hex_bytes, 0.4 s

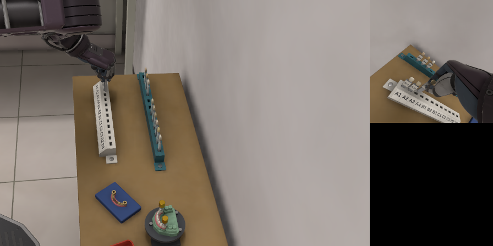R -112 821 975, 11 99 1, 99 -11 6, 0, tips 12 34 104, 14 47 105, 6 38 53, -9 35 47, -18 35 43. Base. Camera 908, 8 70 71, 99 -12 0

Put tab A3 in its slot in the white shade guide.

8057F4838800800800FFF800800800800800800800800800800800800800800800800800800
